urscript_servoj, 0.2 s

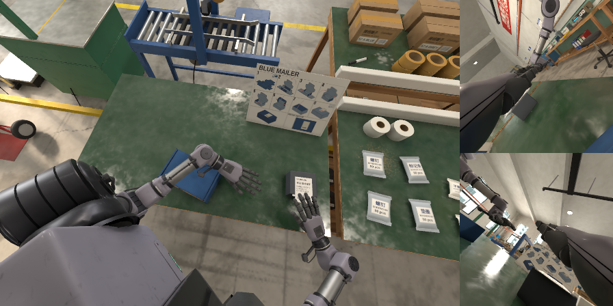R joints 9 12 61 111 -81 -110, 439 -108 903, 26 81 -53, 16 51 85, 29, tips 55 104 74, 30 143 97, 5 153 102, -20 145 97, -44 122 85. L joints -15 11 106 74 -70 -89, 349 131 896, 26 -42 -87, -16 87 -47, 28, tips 55 -104 75, 30 -140 101, 5 -153 101, -20 -144 98, -44 -122 86. Torso joints 609. Base. Camera 198 41 1696, 25 27 -93, 73 -68 0
servoj([0.1636, 0.2135, 1.0651, 1.9405, -1.4106, -1.9187]) # right
rq_move(178) # right
set_thumb([0.055, 0.104, 0.074]) # right
set_index([0.030, 0.143, 0.097]) # right
set_middle([0.005, 0.153, 0.102]) # right
set_ring([-0.020, 0.145, 0.097]) # right
set_little([-0.044, 0.122, 0.085]) # right
servoj([-0.2564, 0.2007, 1.8555, 1.3000, -1.2255, -1.5546]) # left
rq_move(181) # left
set_thumb([0.055, -0.104, 0.075]) # left
set_index([0.030, -0.140, 0.101]) # left
set_middle([0.005, -0.153, 0.101]) # left
set_ring([-0.020, -0.144, 0.098]) # left
set_little([-0.044, -0.122, 0.086]) # left
set_torso([0.609])
set_base([0.000, 0.000, 0.0000])

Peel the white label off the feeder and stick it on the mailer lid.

servoj([0.1572, 0.2107, 1.0708, 1.9400, -1.4078, -1.9195]) # right
set_thumb([0.056, 0.104, 0.074]) # right
set_ring([-0.020, 0.144, 0.098]) # right
set_little([-0.044, 0.121, 0.085]) # right
servoj([-0.2627, 0.2077, 1.8587, 1.3075, -1.2213, -1.5559]) # left
rq_move(182) # left
set_index([0.030, -0.143, 0.097]) # left
set_middle([0.005, -0.154, 0.102]) # left
set_base([0.022, -0.013, -0.0452])
